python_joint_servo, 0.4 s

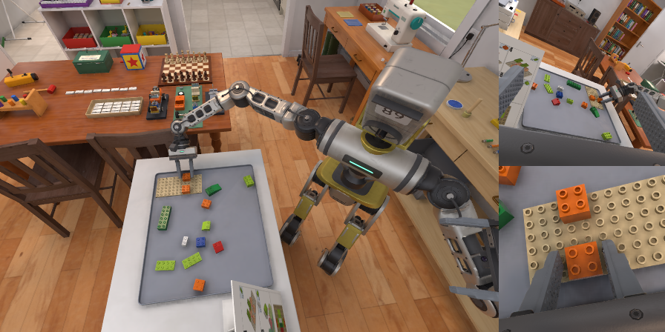R joints 64 93 -91 64 -32 64 -96, 365 -582 36, 45 46 -76, 71 -70 0, 40. L joints 37 48 27 130 -68 78 20, 329 213 431, 49 -87 -7, -81 -49 32, 110. Torso joints 354. Base. Camera 676 -11 869, -49 -36 -79, -61 79 2
right.servo_j([1.111, 1.621, -1.582, 1.117, -0.555, 1.119, -1.681])
right.gripper.move(0.040)
left.servo_j([0.653, 0.846, 0.476, 2.277, -1.191, 1.358, 0.348])
left.gripper.move(0.110)
torso.move(0.354)
base.move(0.000, 0.000, 0.000)

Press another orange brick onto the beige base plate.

right.servo_j([1.146, 1.657, -1.463, 1.328, -0.722, 1.041, -1.409])
right.gripper.move(0.047)
left.servo_j([0.652, 0.846, 0.477, 2.278, -1.192, 1.358, 0.348])
